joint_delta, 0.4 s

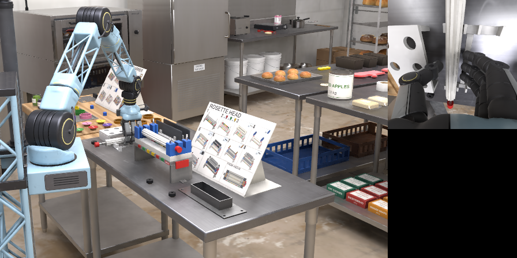R joints -58 44 0 94 9 37 128, 434 643 36, -3 14 -99, 22 -97 -14, 41, tips 0 -34 176, 30 31 178, 0 31 178, -30 31 178. Torso joints 531. Base. Camera 20 -1886 841, 27 92 -29, 96 -28 0

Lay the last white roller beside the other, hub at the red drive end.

R500500500500500500500472t500512498i500492499m500489499r500491500 B500500500
